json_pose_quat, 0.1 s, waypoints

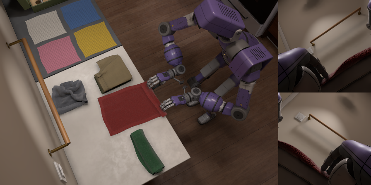R 514 -77 794, 85 3 -53, 53 0 85, 40, tips 15 19 124, 21 74 125, 4 74 125, -12 75 122. L 513 82 794, 85 -3 -53, -53 0 -85, 40, tips 15 -19 124, 21 -74 126, 4 -74 125, -13 -75 122. Base. Camera 961 620 2415, -20 -39 -90, -89 46 0
{"right": {"position": [0.514, -0.077, 0.794], "rotation": [0.332, 0.612, 0.626, 0.352], "gripper": 0.040, "thumb": [0.015, 0.019, 0.124], "index": [0.021, 0.074, 0.125], "middle": [0.004, 0.074, 0.125], "ring": [-0.012, 0.075, 0.122]}, "left": {"position": [0.513, 0.082, 0.794], "rotation": [0.334, -0.612, 0.624, -0.352], "gripper": 0.040, "thumb": [0.015, -0.019, 0.124], "index": [0.021, -0.074, 0.126], "middle": [0.004, -0.074, 0.125], "ring": [-0.013, -0.075, 0.122]}, "base": [0.000, 0.000, 0.000]}

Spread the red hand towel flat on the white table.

{"right": {"position": [0.515, -0.077, 0.795], "gripper": 0.030, "thumb": [0.015, 0.024, 0.124], "index": [0.021, 0.069, 0.125], "middle": [0.004, 0.070, 0.126], "ring": [-0.012, 0.070, 0.122]}, "left": {"position": [0.514, 0.082, 0.796], "rotation": [0.333, -0.613, 0.625, -0.352], "gripper": 0.031, "thumb": [0.015, -0.023, 0.124], "index": [0.021, -0.068, 0.126], "middle": [0.004, -0.069, 0.125], "ring": [-0.013, -0.070, 0.122]}}
